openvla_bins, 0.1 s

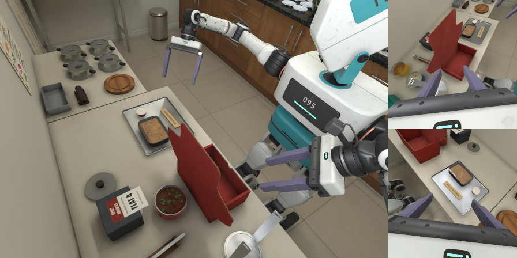R -67 -229 999, -23 94 25, -96 -27 10, 125. L 193 116 573, -63 30 72, 38 -69 61, 70. Base. Camera 778, 6 -66 -75

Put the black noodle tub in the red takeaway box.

120 140 122 132 118 117 249 128 129 126 128 127 126 140 128 128 128
